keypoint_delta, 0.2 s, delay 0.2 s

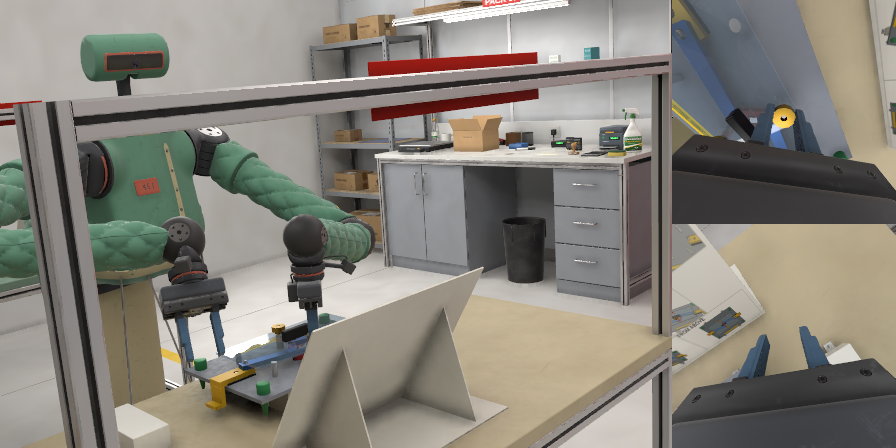R -260 432 1224, 20 84 -50, -93 0 -38, 43. L -86 504 1478, 0 100 0, 4 0 -100, 27. Base. Camera 616, -1 18 98, 100 8 0

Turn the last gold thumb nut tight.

R500500500 L499501501482500534516499466 B500500500
